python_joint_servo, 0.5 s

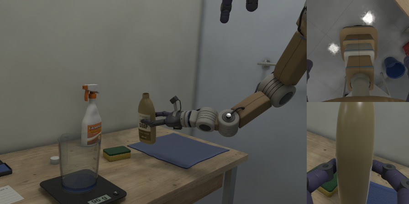R joints 3 35 -32 73 47 -15 124, 483 -553 165, 85 -51 -15, -48 -85 20, 38, tips 0 -32 146, 0 23 146. L joints 145 -15 -117 73 -63 62 -89, 347 -2 493, 0 0 -100, 0 -100 0, 126, tips 0 75 146, 0 -74 147. Torso joints 629. Camera 482 473 412, -1 -98 -18, -100 0 6
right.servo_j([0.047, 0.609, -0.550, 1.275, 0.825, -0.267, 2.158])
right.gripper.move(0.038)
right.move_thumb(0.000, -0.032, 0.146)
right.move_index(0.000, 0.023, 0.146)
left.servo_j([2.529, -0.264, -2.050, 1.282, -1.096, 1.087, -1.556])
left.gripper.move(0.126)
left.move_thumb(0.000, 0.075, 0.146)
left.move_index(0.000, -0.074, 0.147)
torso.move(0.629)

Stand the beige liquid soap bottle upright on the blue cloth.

right.servo_j([-0.215, 0.724, -0.372, 1.356, 0.856, -0.283, 2.427])
right.gripper.move(0.024)
right.move_thumb(0.000, -0.011, 0.140)
right.move_index(0.000, -0.006, 0.135)
left.servo_j([2.530, -0.264, -2.052, 1.281, -1.096, 1.088, -1.558])
